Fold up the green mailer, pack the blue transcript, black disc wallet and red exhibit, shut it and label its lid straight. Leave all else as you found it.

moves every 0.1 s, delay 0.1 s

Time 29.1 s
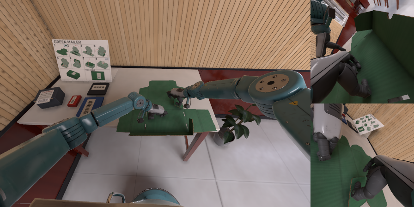C549 R529639377494598516431484570025t520519607i516575608m506543574e574553302 L503647350498599511403501475023t515480606i517428606m506457572e428587295 E503549

Rt497499500
Rt498499500
R500503501t498500500
R501500501
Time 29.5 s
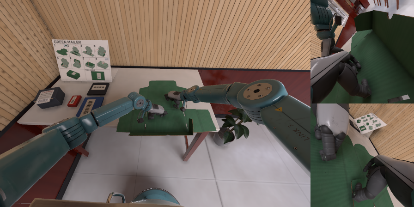C549 R526643377494598517431484570026t517518606i516575608m506543574e571557302 L503647351498599511403501475023t515480606i517428606m506457572e428587295 E503549

R506483501
R514464502t499500500
R525460500500499500500
R533469497499498500500t501500500
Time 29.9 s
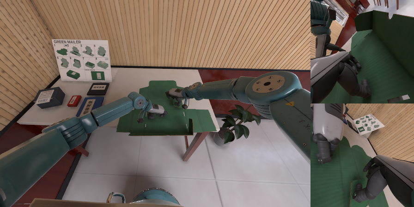C549 R529636377494598517431484570026t515518606i516575608m506543574e575549302 L503647350498599510403501475023t515480606i517428606m506457572e428587295 E503549

R538480493499497500500
R540488489499495500500
R543496485498494500500
R545504482498492500500
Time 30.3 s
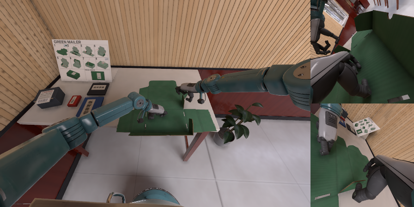C549 R544625373494598516427484567026t516518607i516575608m506543574e589540298 L503647350498599510403501475023t515480606i517428606m506457572e428587295 E503549

R545511478498491499500
R544516475498490499500e533516478
R544518473498489499500e531521477
R545520472498489499500
